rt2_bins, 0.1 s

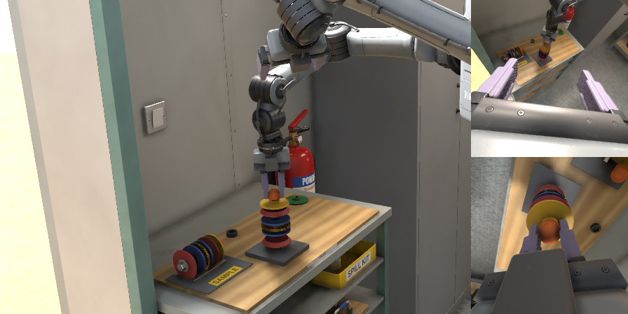R 512 -323 192, -1 0 -100, 98 -19 -1, 32. L 537 119 613, -3 -84 -54, -100 -2 9, 94. Base. Camera 773 1344 835, -9 -95 -30, -99 12 -7

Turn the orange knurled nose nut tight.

0 128 128 128 128 128 87 184 128 128 128 128 128 128 0 128 128 128
